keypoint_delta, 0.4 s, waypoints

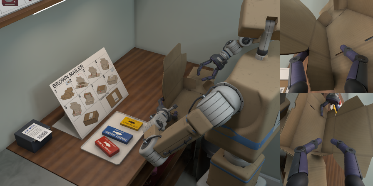R 334 922 1441, -75 54 -39, -65 -72 24, 24, tips 0 -21 146, 0 19 147. L 155 1015 1297, 32 28 90, 66 62 -43, 72, tips 0 47 146, 0 -41 147. Base. Camera 1058, 0 58 81, 100 0 0

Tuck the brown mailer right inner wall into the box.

R590543517471432467478445512t500499500i500501500 L501510499498510499493498503t500513499i500507500 B500500500
